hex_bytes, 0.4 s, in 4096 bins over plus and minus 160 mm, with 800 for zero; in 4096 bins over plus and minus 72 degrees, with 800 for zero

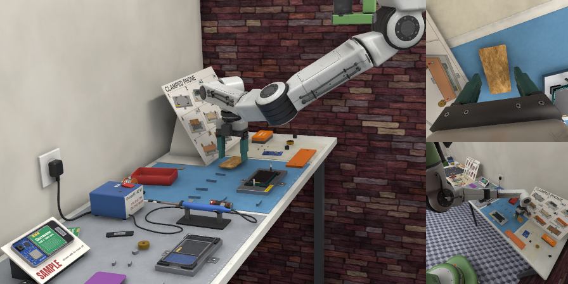R 39 593 1943, 0 100 0, 87 0 -50, 72. Base. Camera 1448, -1 27 96, 100 4 0

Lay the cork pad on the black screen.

80080186F8008008003A9800800800
